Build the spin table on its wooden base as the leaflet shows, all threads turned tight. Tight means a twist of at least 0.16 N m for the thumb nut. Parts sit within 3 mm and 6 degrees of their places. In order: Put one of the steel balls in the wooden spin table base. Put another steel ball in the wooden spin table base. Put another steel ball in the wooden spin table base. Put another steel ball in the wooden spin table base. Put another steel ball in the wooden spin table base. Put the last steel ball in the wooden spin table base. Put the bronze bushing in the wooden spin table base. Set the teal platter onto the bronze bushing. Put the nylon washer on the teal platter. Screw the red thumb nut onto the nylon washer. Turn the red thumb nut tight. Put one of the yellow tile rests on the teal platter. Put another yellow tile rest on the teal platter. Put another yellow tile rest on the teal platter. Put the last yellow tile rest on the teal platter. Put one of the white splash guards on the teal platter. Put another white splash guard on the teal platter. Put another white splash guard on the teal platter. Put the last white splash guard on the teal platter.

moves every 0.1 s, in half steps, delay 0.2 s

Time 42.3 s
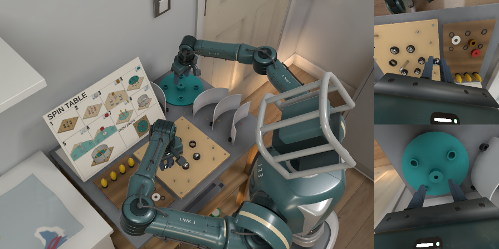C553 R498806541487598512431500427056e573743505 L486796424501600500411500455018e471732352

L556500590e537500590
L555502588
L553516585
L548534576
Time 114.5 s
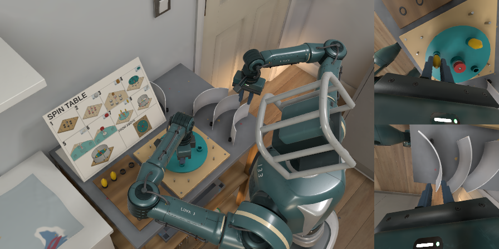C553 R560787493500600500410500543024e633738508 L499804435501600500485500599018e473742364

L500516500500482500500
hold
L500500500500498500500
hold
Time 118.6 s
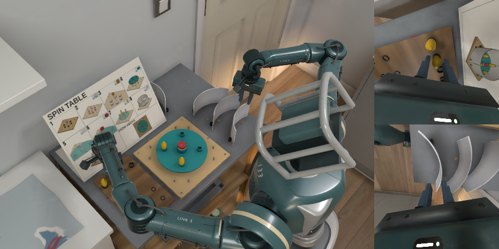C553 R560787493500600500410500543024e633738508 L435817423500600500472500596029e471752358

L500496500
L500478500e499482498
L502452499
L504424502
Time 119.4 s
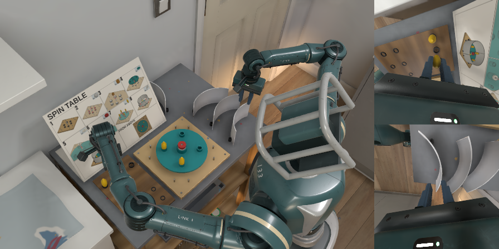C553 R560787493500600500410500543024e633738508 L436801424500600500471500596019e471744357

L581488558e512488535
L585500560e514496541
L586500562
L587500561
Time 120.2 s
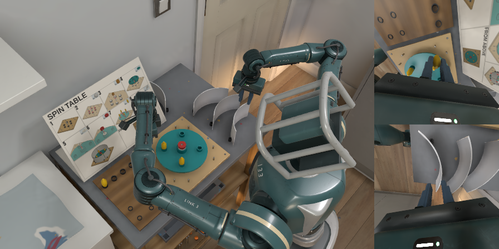C553 R560787493500600500410500543024e633738508 L471792449500600500471500596018e477738374

L585506560e544500560
L574524551
L560542543
L535546525
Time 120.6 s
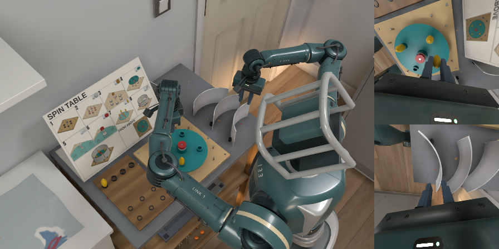C553 R560787493500600500410500543024e633738508 L490793463500600500472500596018e486738388

L514538510
L501522502
hold
L500500500
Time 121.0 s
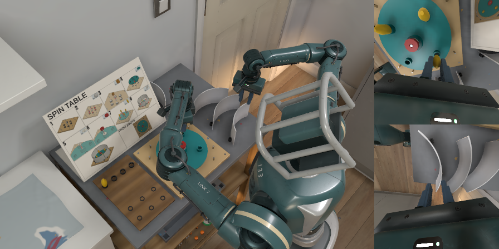C553 R560787493500600500410500543024e633738508 L498802469500600500472500596018e491743394

hold
L500500500
L500508500
L500518500500498500500
L500524500500484500500
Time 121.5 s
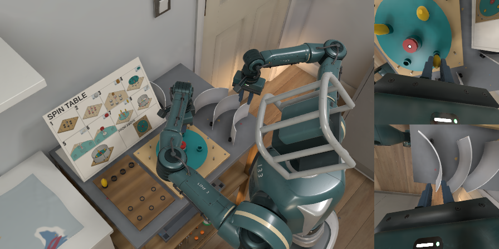C553 R560787493500600500410500543024e633738508 L498803469500600500472500596018e491743394

L500524500500474500500
L500514500500480500500
hold
hold
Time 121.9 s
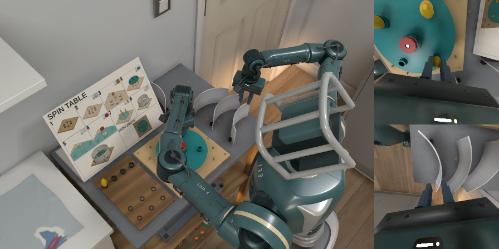C553 R560787493500600500410500543024e633738508 L499808469500600500460500592018e491746394

hold
hold
L500502500500500500513
hold
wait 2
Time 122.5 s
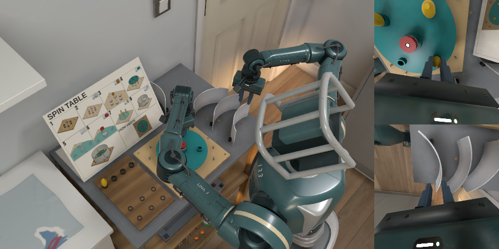C553 R560787493500600500410500543024e633738508 L499808469500600500458500591019e491746394

hold
L500484500
L500462500e500474496
L484452489e490468487
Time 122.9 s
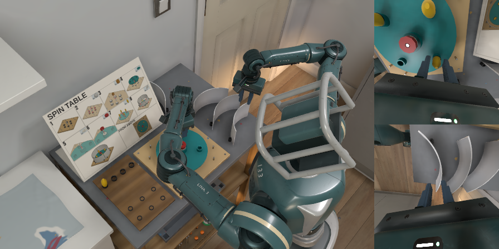C553 R560787493500600500410500543024e633738508 L499808469500600500458500591031e491746394

L460454470e474474469
L438470454e460482452
L423488444
L418500440
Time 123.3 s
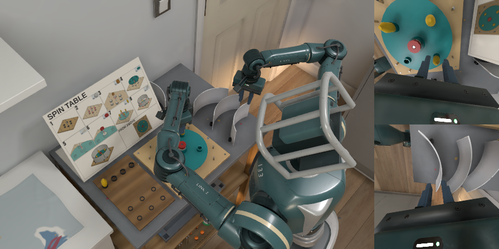C553 R560787493500600500410500543024e633738508 L494799466500600500458500591031e488741391

L417504439
L417504439
L417502439e472496440
L417502439
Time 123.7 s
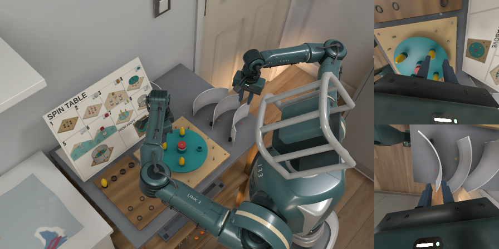C553 R560787493500600500410500543024e633738508 L477798453500600500458500591031e479741378

L417502439
L416504437
L417502439
L417502439e490498461
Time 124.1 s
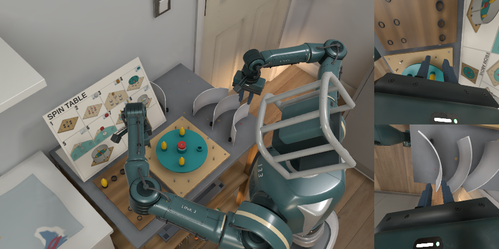C553 R560787493500600500410500543024e633738508 L458798439500600500458500591031e473741365

L418504440
L422510443
L429524447
L448532462
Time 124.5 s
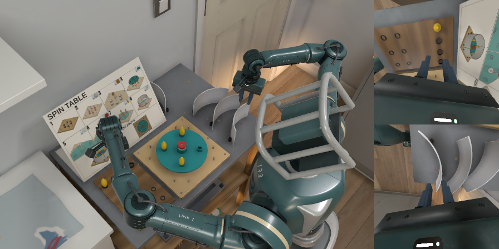C553 R560787493500600500410500543024e633739508 L440799425500600500458500591031e471742356

L472536482
L490526495
hold
L500502500
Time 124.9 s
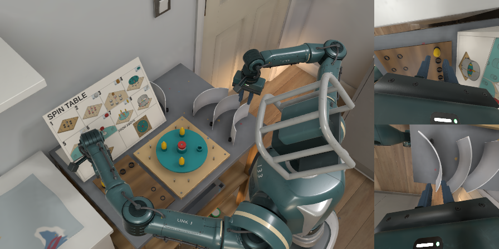C553 R560787493500600500410500543024e633738508 L428806416500600500458500591031e470746354

hold
hold
L500514500
L500534500
L500544500
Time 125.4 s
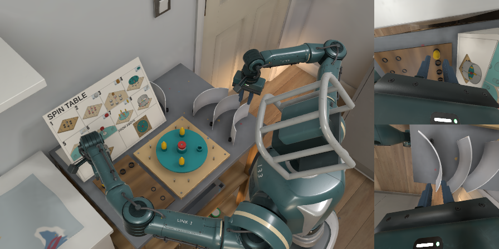C553 R560787493500600500410500543024e633738508 L428807416500600500458500591031e470747354

L500542500e500514504
L500530500
hold
hold
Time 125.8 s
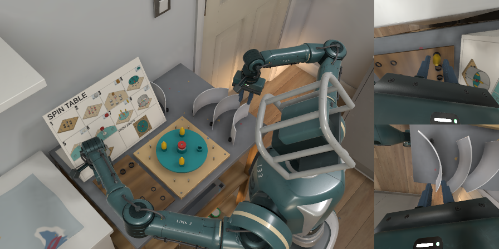C553 R560787493500600500410500543024e633738508 L428815416500600499458500591031e470750355

L500500500500500500469
hold
L500500500
hold
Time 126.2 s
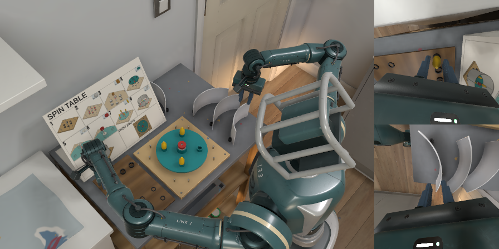C553 R560787493500600500410500543024e633738508 L428817416500600500459500591031e470751355

hold
L500484500
L500460500
L504434502
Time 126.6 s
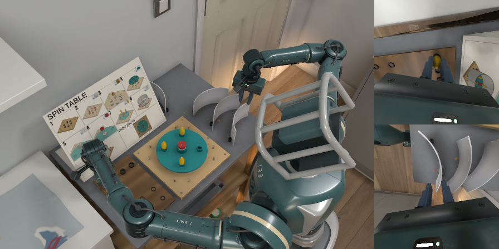C553 R560787493500600500410500543024e633738508 L428817416500600499459500591018e470751355

L512414504
L535418514
L564436526500500500500e503460489
L585464534
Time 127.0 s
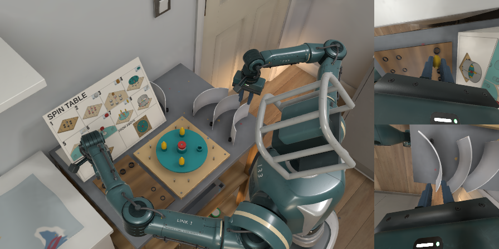C553 R560787493500600500410500543024e633738508 L429804416500600500458500591018e470745353

L596486537
L600498539
L598502540
L598502540e506494525
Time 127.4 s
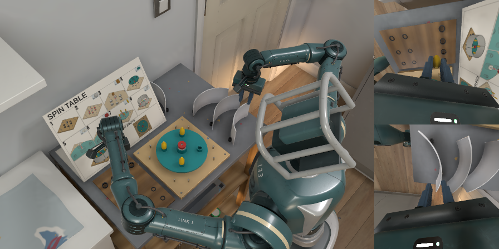C553 R560787493500600500410500543024e633738508 L446794424499600500458500591018e470739352

L600500539e508490528
L600500539e511490536
L598500540
L598500540
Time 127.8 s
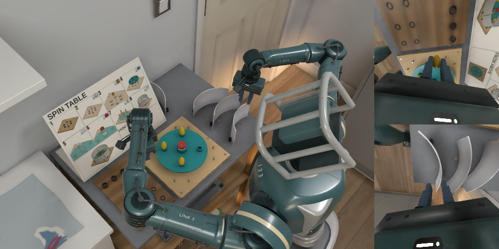C553 R560787493500600500410500543024e633738508 L469794433500600500458500591018e471738358

L600500539
L598500540
L598500540e529492557
L593510536
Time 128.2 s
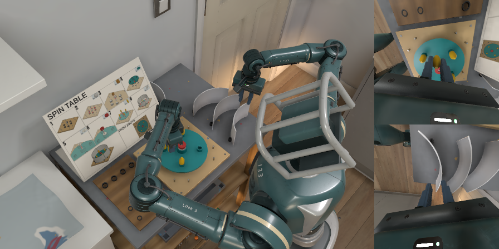C553 R560787493500600500410500543024e633738508 L491794442500600500458500591018e475737368

L585524534
L561536526
L531538511
L511528503
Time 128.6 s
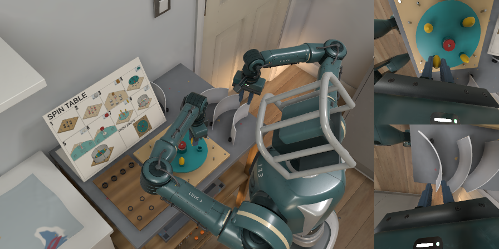C553 R560787493500600500410500543024e633738508 L512797450501600500458500591018e482737381

hold
L500502500
hold
hold
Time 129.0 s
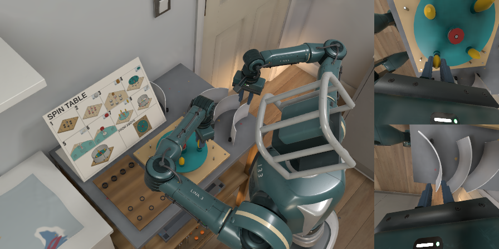C553 R560787493500600500410500543024e633738508 L516802452501600500458500591018e483740384

L498504501
L498510501499500498500
L499514498499490498500
L499514498500476500500
L500516500500466500500e500500500
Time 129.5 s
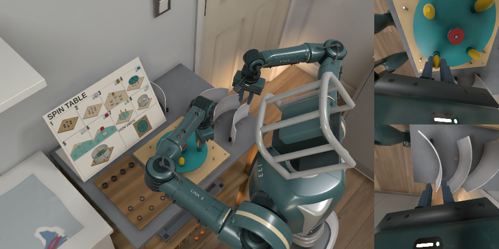C553 R560787493500600500410500543024e633738508 L516803452501600500459501591018e483741384

L500518500500464500500
L500514500500474500500
hold
L500500500500498500500
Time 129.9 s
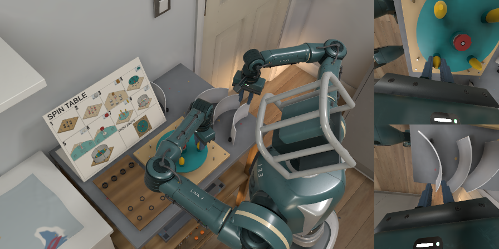C553 R560787493500600500410500543024e633738508 L516807452501600500439501579018e483742384

hold
L500500500500500500513
hold
hold
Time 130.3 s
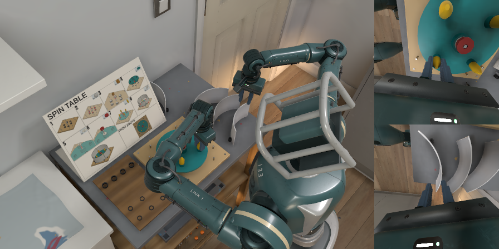C553 R560787493500600500410500543024e633738508 L516808452502600500435501576018e483742385

hold
hold
L500486500
L498462501
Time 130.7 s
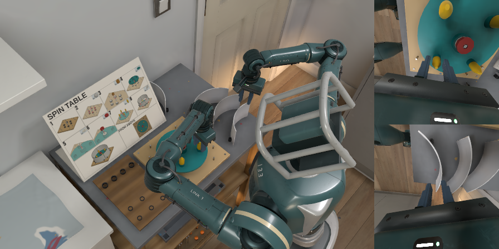C553 R560787493500600500410500543024e633738508 L516808452502600500435501576031e483742385

L486446485
L466446460
L446458440e464472431
L434472428
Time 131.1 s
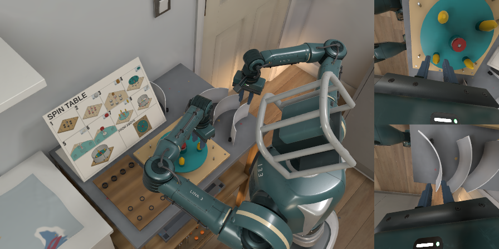C553 R560787494500600500410500543024e633738508 L514799449502600500435501576031e482739383

L430482421
L430484421
L429486420
L430486421e482494403
